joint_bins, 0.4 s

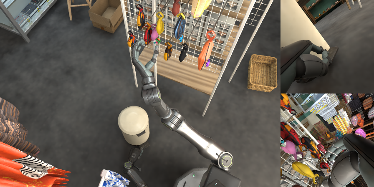R joints 118 28 50 136 73 93, 659 -430 1258, 1 -93 37, 100 2 2, 56, tips 18 19 148, 25 93 149, 5 93 149, -15 93 145, -33 96 130. L joints 48 -12 29 55 -59 -85, 665 -156 49, 0 -30 -95, -12 95 -30, 0, tips 39 -93 113, 33 -126 148, 6 -48 76, -11 -45 70, -26 -45 65. Torso joints 95. Camera 299 206 2194, 27 -37 -89, -88 -47 -7

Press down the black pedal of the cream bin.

128 128 129 130 128 127 126 128 128 128 128 128 128 128 128 128 128 128 128 128 128 128 128 128 128 128 128 128 0 128 128 128 128 128 128 128 128 128 128 128 128 128 128 128 128
